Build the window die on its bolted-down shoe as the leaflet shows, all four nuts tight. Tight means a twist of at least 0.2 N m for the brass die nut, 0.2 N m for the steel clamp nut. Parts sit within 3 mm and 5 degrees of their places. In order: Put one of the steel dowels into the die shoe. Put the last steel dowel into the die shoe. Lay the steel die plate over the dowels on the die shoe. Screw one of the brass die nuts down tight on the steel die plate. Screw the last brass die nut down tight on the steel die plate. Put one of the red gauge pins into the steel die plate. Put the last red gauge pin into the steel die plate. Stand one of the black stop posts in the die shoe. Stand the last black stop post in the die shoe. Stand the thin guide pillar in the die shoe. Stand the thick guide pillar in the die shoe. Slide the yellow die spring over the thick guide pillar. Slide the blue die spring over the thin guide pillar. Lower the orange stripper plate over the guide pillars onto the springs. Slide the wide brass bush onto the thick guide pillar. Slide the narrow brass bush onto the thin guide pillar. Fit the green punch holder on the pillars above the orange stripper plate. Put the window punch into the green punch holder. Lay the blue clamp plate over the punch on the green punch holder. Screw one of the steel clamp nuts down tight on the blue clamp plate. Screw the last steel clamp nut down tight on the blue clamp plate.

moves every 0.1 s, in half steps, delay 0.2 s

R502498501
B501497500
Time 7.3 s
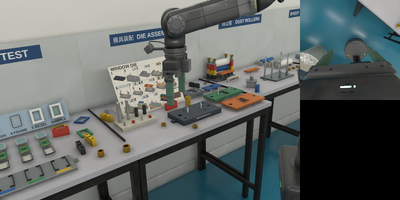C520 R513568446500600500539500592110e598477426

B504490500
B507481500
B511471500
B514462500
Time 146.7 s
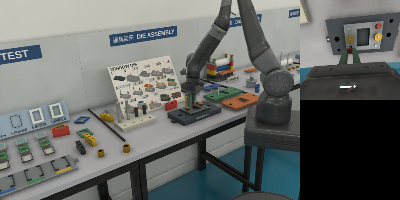C520 R544625563495599509585500552014e580485532

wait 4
R500500500
hold
R500500500
hold
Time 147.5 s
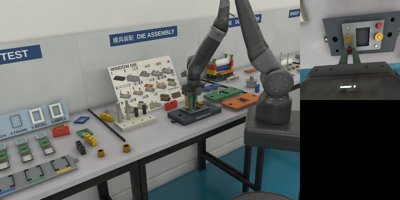C520 R544627563495599509585500552014e579486532

hold
R501504498
R501510498
R502512501
R502510501
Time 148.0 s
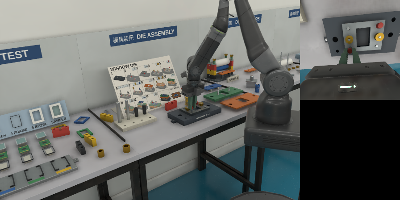C520 R544628563495599509585500552014e578487532

hold
hold
R503500499
hold
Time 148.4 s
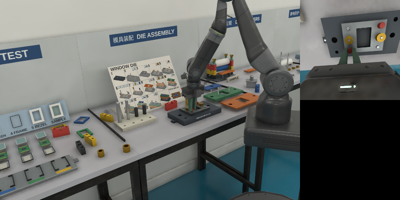C520 R544630563495599509585500552014e577487533

hold
R500508500
R501516498
R501512498
hold
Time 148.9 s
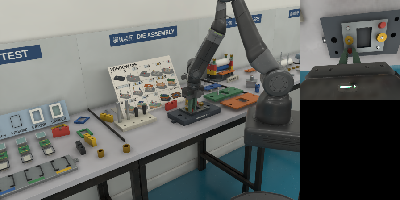C520 R544631563495599509586500552014e575489533

hold
R502500501500500500513
hold
hold
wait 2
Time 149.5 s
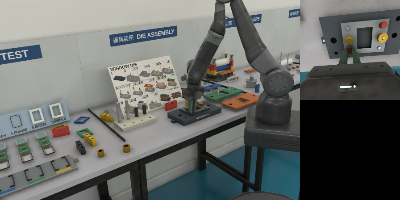C520 R544632563495599509585500552016e574489533

hold
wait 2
R500452500
R494408500
R473400505498500499500
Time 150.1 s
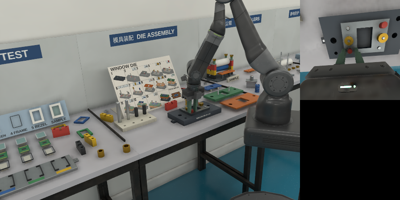C520 R544631563495599509586499552027e578487532

R444420514496500499503
R417454524496500499500
R403482527497500497500
R397500527497500497500
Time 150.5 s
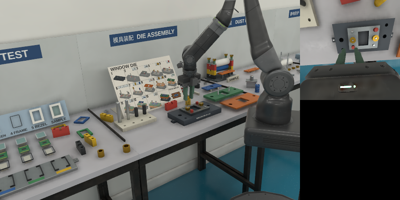C520 R535612565495600507585500552027e586482530

R396504529496500499500
R396506529496500499500
R397506527496500499500
R400508526496500499500
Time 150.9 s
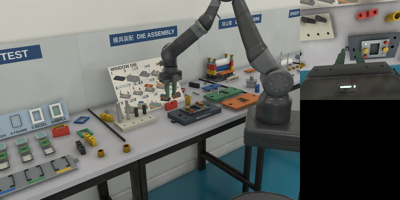C520 R512611572498600505586500552030e570491535

R404510525496500499503
R415520523496500499500
R431530520
R460534511497500501500
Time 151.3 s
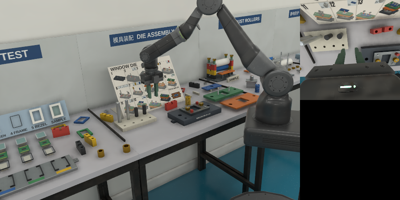C520 R490614577500600501586499552030e555504540

R483528505
R497514501
hold
hold
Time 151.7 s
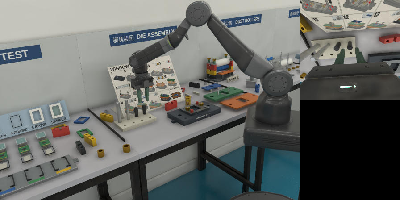C520 R482621580500600500586500552033e549510542

hold
hold
R503518499
R503536499
R502540501
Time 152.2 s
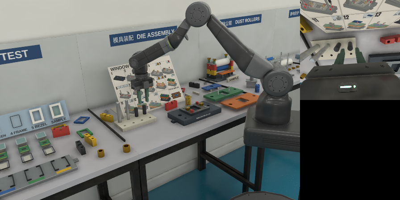C520 R482622580500600500586500552033e549511542

R502530501
R503516499
hold
hold
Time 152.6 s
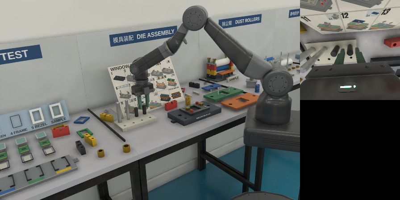C520 R482629580500600500586500552033e546514543

R502498501500500500467
hold
hold
hold
hold
